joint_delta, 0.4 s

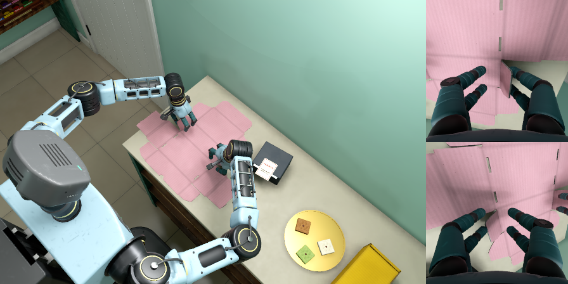R joints 59 25 -72 74 79 -70 -35, 531 -49 57, 0 38 -92, 24 90 37, 36, tips 18 -26 131, 19 26 131, -19 26 131, -19 -26 131. L joints 65 30 -77 63 79 -76 -62, 567 171 44, -1 -16 -99, 5 98 -16, 35, tips 18 26 131, 19 -26 131, -19 -26 131, -19 26 131. Torso joints 733. Base. Camera 104 -404 1270, 34 31 -89, 68 -74 1

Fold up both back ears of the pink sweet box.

R469523536527530550474501i500500500m500500500r500503500 L502478486485479501510499t501499501i500500501m500500501r500499500 B500500500
